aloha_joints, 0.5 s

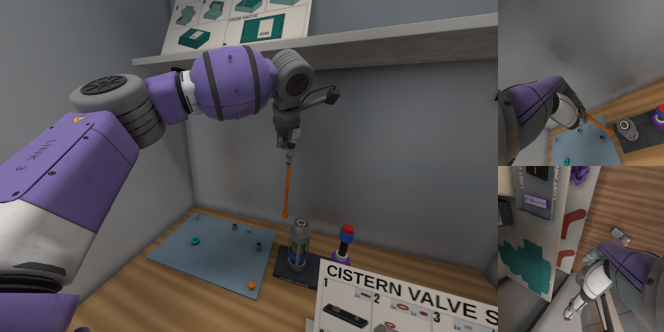R joints -22 30 -10 103 -100 42 -117, 140 -107 677, 11 99 -12, 17 -14 -97, 96, tips 15 -12 123, 21 106 124, 4 106 125, -13 107 122. L joints 152 40 -106 86 83 -85 66, 591 218 1226, 0 0 -100, -92 -39 0, 0, tips 15 -37 124, 17 -57 125, 7 -44 63, -10 -42 56. Torso joints 443. Base. Head 35 20. Camera 158 53 1368, 77 54 -34, 57 -82 0
[2.649, 0.697, -1.853, 1.508, 1.455, -1.490, 1.151, 0.00, 0.015, -0.037, 0.124, 0.017, -0.057, 0.125, 0.007, -0.044, 0.063, -0.010, -0.042, 0.056, -0.377, 0.525, -0.171, 1.806, -1.746, 0.733, -2.035, 1.00, 0.015, -0.012, 0.123, 0.021, 0.106, 0.124, 0.004, 0.106, 0.125, -0.013, 0.107, 0.122, 0.443, 0.000, 0.000, 0.000, 0.610, 0.349]

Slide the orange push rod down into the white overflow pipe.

[2.605, 0.536, -1.841, 1.380, 1.463, -1.479, 1.190, 0.00, 0.019, -0.052, 0.118, 0.019, -0.043, 0.120, 0.007, -0.045, 0.063, -0.010, -0.043, 0.056, -0.377, 0.525, -0.172, 1.805, -1.746, 0.732, -2.036, 1.00, 0.015, -0.012, 0.123, 0.021, 0.106, 0.124, 0.004, 0.106, 0.125, -0.013, 0.107, 0.122, 0.443, 0.000, 0.000, 0.000, 0.610, 0.350]
